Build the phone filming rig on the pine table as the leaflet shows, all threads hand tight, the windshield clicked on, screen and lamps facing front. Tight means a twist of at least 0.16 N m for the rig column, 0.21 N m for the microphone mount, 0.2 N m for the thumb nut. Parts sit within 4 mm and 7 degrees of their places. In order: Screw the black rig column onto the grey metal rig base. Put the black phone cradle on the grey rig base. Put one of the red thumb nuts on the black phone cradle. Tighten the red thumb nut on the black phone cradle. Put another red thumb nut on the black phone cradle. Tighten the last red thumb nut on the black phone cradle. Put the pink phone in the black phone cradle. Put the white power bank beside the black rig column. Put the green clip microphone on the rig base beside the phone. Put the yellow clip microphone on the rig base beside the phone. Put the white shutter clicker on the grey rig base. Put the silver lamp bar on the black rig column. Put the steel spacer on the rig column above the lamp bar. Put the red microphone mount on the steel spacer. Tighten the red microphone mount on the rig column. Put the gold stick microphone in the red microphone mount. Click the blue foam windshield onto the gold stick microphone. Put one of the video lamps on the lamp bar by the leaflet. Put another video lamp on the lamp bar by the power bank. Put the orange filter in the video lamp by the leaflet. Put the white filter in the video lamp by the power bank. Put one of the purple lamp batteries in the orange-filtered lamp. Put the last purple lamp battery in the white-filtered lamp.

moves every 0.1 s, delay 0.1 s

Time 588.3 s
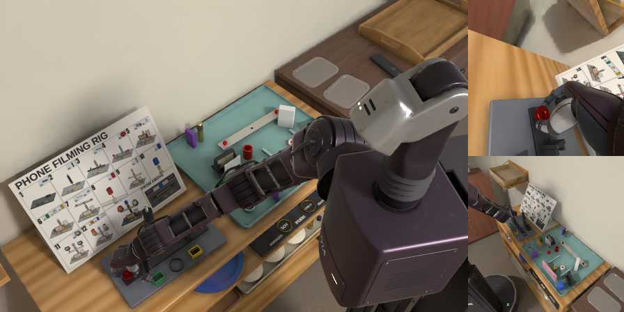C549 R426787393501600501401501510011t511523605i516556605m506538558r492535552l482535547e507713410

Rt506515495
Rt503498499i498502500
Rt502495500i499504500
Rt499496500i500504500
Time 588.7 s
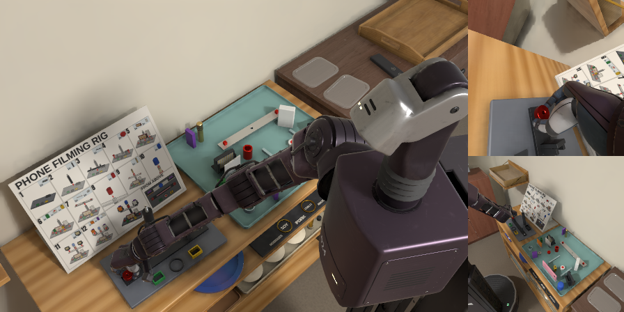C549 R427787393501600501401501510013t516522604i512558605m506538558r492535552l482535547e507713410

Rt493498500i506502500
Rt487501500i512499500
Rt485505500i515495500
Rt489507500i510493500
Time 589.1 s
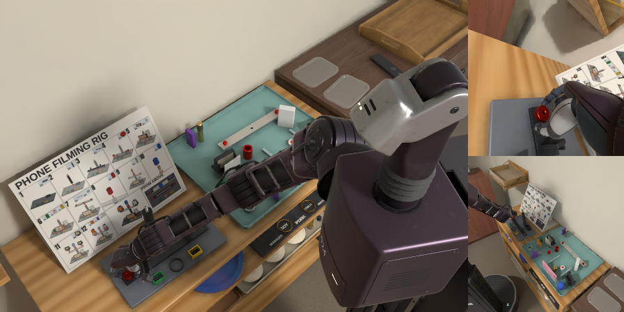C549 R427787393501600501401501510017t507519605i521560605m506538558r492535552l482535547e507713410

Rt498509500i503491499
Rt506512499i495488497
Rt510514498i493487496
Rt510509499i493489497
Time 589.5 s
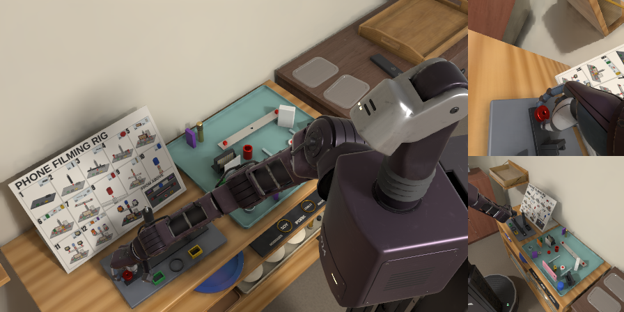C549 R427787393501600501401501510004t502528605i527552605m506538558r492535552l482535547e507713410

Rt511508499i494490497
Rt511508498i493490496
Rt511509497
Rt511510496i493489495
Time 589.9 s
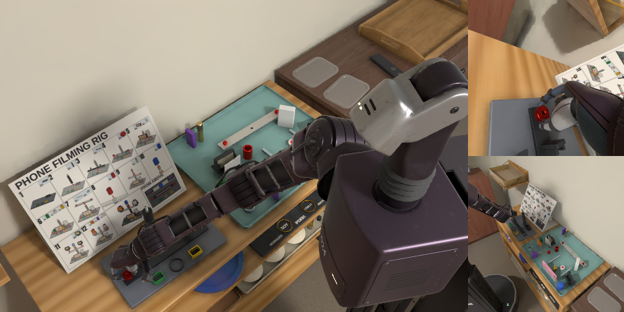C549 R426787393501600501401501510007t505526605i524554606m506538558r492535552l482535547e507713410

Rt511512496i493488496
Rt511513496
Ri495487496
Rt507515495
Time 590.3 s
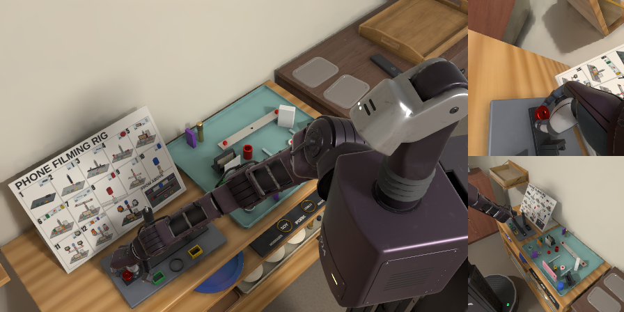C549 R427787393501600501401501510011t513523605i516556606m506538558r492535552l482535547e507713410

Rt503499499i498500499
Rt501496500i499504500
Rt500496500
Rt496497500i503503500
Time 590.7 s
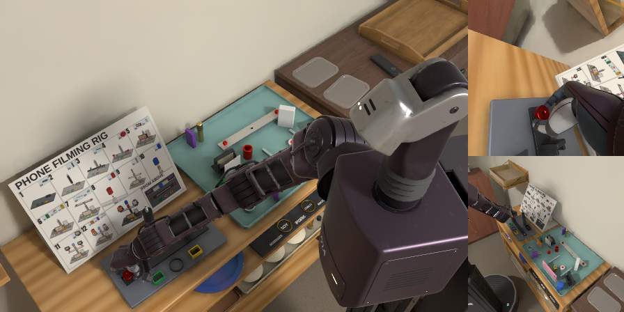C549 R427787393501600501401501510015t516520605i512559605m506538558r492535552l482535547e507713410

Rt490500500i510500500
Rt485504500i515496500
Rt486506500i513494500
Rt494508499i506492499
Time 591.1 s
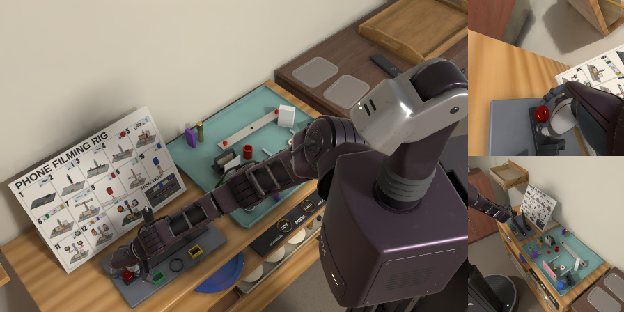C549 R427787393501600501401501510015t504521605i524558606m506538558r492535552l482535547e507713410

Rt503511499i497489498
Rt509514498i493487496
Rt511509499i493489497
hold
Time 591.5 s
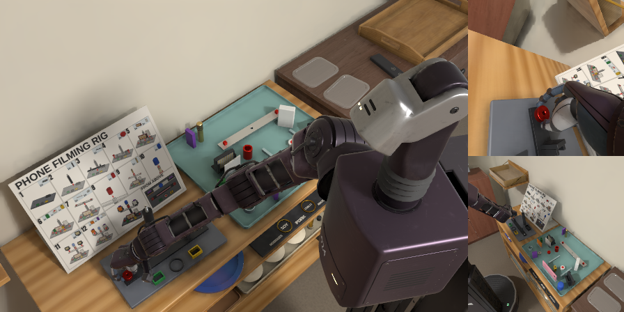C549 R426787393501600501401501510004t502528604i526552605m506538558r492535552l482535547e507713410

Rt511508498i494490496
Ri493489496
Rt511510497i493489496
Rt511511496i493489495
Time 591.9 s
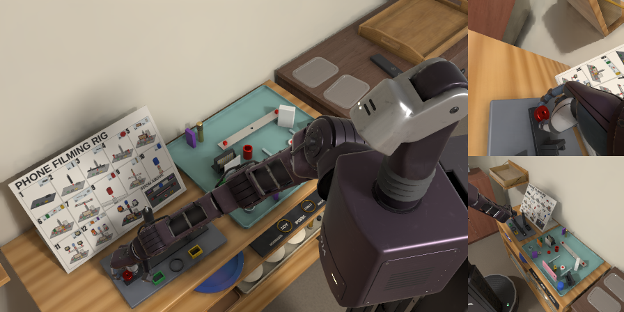C549 R426787393501600501401501510008t505525605i523554605m506538558r492535552l482535547e507713410

Rt511512496i494488496
Rt510514496i494487496
Rt509514496
Rt504500500i497500500
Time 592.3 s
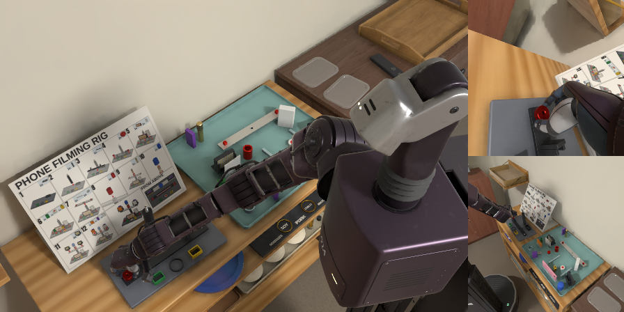C549 R427787393501600501401501510012t514523605i514556606m506538558r492535552l482535547e507713410

Rt502498500i499502500
Rt501496499i500504499
Rt498497499i501503499
Rt492498500i507502500
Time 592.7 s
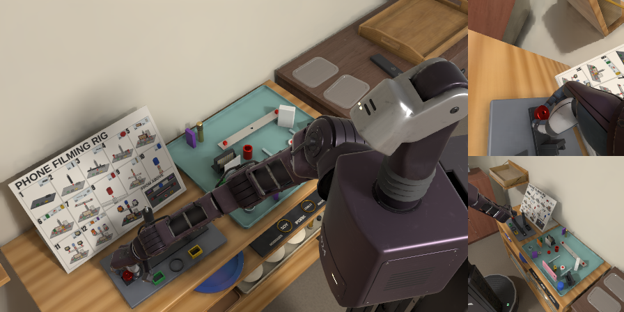C549 R427787393501600501401501510016t517520604i512559605m506538558r492535552l482535547e507713410

Rt486502500i513498500
Rt485506500i515494500
Rt491507500i509493500
Rt499510500i500491499
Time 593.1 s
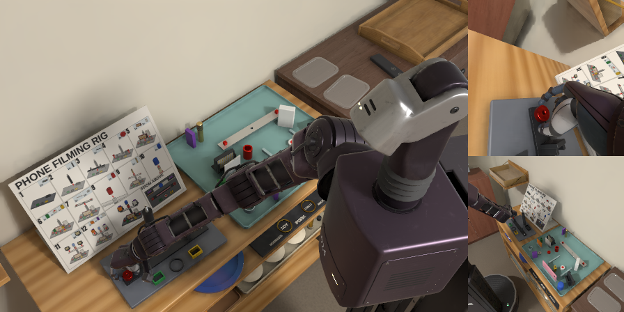C549 R427787393501600501401501510013t502522605i527557605m506538558r492535552l482535547e507713410

Rt507513498i494487497
Rt509513498i492486496
Rt511508499i494489497
Rt511508499i494490497
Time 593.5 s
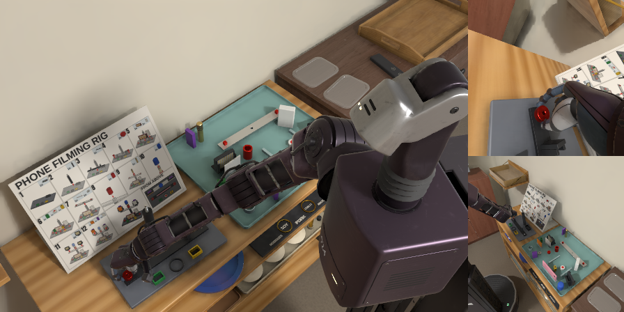C549 R427787393501600501401501510004t502528604i526552605m506538558r492535552l482535547e507713410

Rt511508498i493490496
Rt511509497
Rt512511496i493489495
Rt511512496i494488495
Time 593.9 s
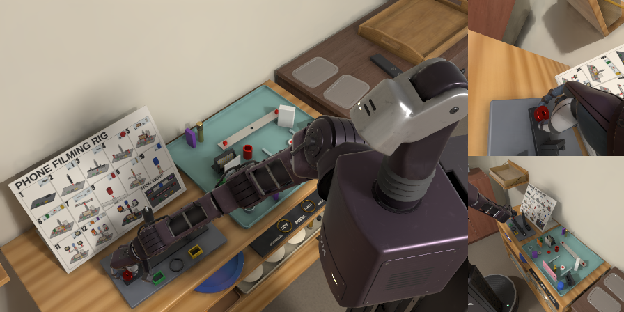C549 R426787393501600501401501510009t506525605i522554606m506538558r492535552l482535547e507713410

Rt510513496i494487496
Rt509514496
Rt507515495
Rt503499499i498501499
